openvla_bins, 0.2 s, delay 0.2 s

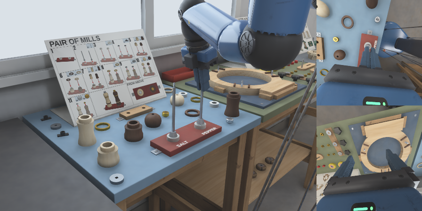R 536 -304 1264, 0 93 38, -74 25 -63, 94. L 135 -60 889, 19 83 52, 67 28 -69, 5. Base. Camera 422, 0 -93 -38

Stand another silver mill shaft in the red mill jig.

128 128 128 128 128 128 255 128 128 128 128 128 128 99 128 128 128
